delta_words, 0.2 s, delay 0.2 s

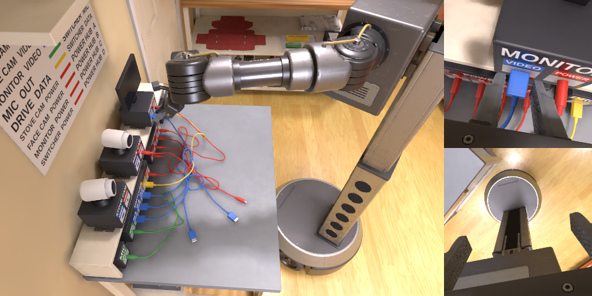R 344 412 1037, 0 100 0, 60 0 80, 110. L -249 775 784, -66 75 3, 6 0 100, 29. Base. Camera 924, -1 78 63, 100 1 0

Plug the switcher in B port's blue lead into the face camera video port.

R right 0 L right 35 up 14 near 20 ccw 4 tipright 2
